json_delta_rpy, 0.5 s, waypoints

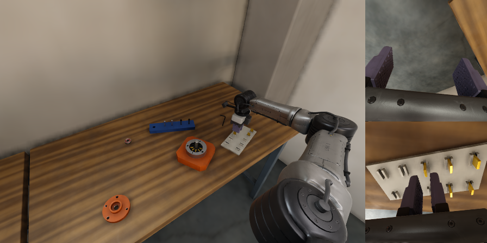R 81 -783 921, 0 0 -100, -42 -91 0, 16. L 517 82 1158, 0 0 -100, 0 -100 0, 94. Base. Head -75 40. Camera 182 -82 1517, 20 -74 -65, -97 -26 0

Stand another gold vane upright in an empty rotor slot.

{"right": {"position": {"x": -0.6, "y": -0.4, "z": -22.4}, "rotation": {"roll": 0.1, "pitch": 0.0, "yaw": 0.0}}, "left": {"position": {"x": 0.0, "y": -0.3, "z": 0.1}}}
